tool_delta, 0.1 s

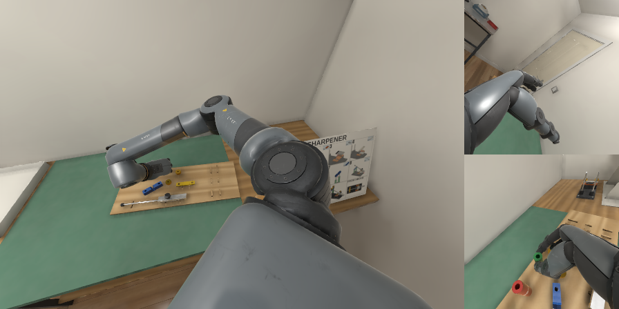R -318 550 431, -40 76 51, 88 17 44, 4, tips 16 32 123, 25 61 124, 6 44 65, -13 41 58. L -516 131 -71, -25 2 97, 96 -11 26, 96, tips 17 13 122, 29 -106 123, 6 -107 125, -18 -107 121. Base. Head -57 48. Camera 1477, 0 74 67, 100 0 0

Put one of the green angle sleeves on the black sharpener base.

R513528472500498513496t503511497i499488496m500501499r500500500 L500501500 B500500500 E501500
